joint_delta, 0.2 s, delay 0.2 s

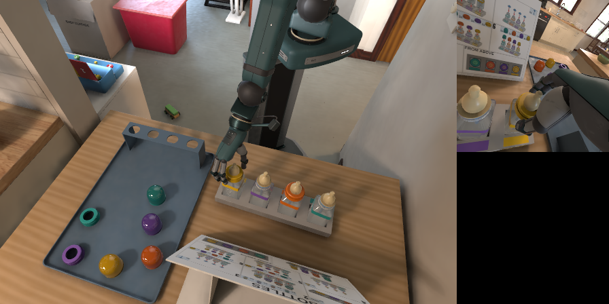R joints 56 38 119 -16 24, 386 -434 127, 25 7 -97, 26 -97 0, 60, tips 15 9 124, 22 84 126, 4 85 126. Torso joints 708. Base. Camera 773 -640 812, -54 26 -80, 42 91 2

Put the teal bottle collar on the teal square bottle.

R499419512570500506t500497500i499503500m501503500 B500500500
